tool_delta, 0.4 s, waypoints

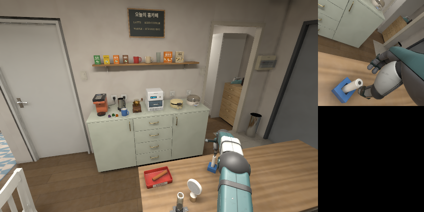R 400 683 790, 0 100 -1, 36 1 93, 46, tips 15 16 124, 21 78 126, 4 77 125. Base. Camera 856, 0 39 92, 100 0 0

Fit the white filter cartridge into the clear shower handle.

R499499522499500500491t500505500i500494500m500496500 B500500500
